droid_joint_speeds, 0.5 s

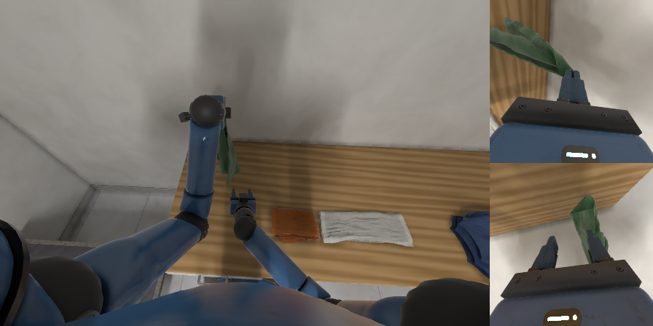R joints -46 -6 101 -41 -52 57, 483 37 1005, 83 11 -55, -8 99 8, 56. L joints -15 27 119 -11 -99 -82, 639 114 1298, 75 0 -66, 66 0 75, 3. Torso joints 841. Base. Head 3 54. Camera 103 4 1757, 58 3 -81, 5 -100 0

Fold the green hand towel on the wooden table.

[-0.18, 0.31, -0.83, -0.97, 0.32, 0.87, 0.41, 0.00, 0.00, 0.00, 0.00, 0.00, 0.00, 0.99, 0.000, 0.000, 0.000, 0.000, 0.00, 0.00]
